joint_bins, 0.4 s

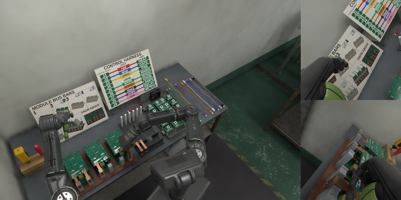R joints 73 56 -75 116 95 -54 -20, 414 -111 124, 2 8 -100, 25 96 9, 3, tips 18 33 106, 18 58 108, 7 45 65, -10 41 58, -22 41 52. L joints 116 18 -93 51 113 -73 -11, 618 74 381, -1 0 -100, -70 71 0, 96, tips 15 22 118, 21 -115 119, 4 -115 120, -13 -116 116, -28 -113 96. Torso joints 403. Base. Camera -29 294 1339, 37 -51 -78, -77 -64 5

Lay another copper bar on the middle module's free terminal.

138 72 117 102 101 129 165 0 128 128 128 128 128 128 128 128 128 128 128 128 128 128 128 128 128 128 129 128 128 128 255 128 128 128 128 128 128 128 128 128 128 128 128 128 128 128 128 128 128 128
